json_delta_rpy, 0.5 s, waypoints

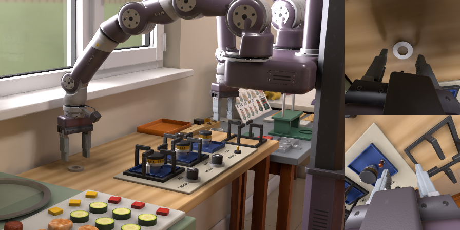R 306 -271 107, 0 1 -100, -45 -89 -1, 53. L 560 263 47, -1 0 -100, -37 -93 0, 62. Base. Camera -432 1540 514, 45 -87 -21, -88 -47 3

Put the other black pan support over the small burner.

{"right": {"position": {"x": -24.3, "y": -82.7, "z": -10.9}, "rotation": {"roll": -0.1, "pitch": -0.2, "yaw": 26.9}}, "left": {"position": {"x": 0.0, "y": -0.3, "z": 0.1}}}
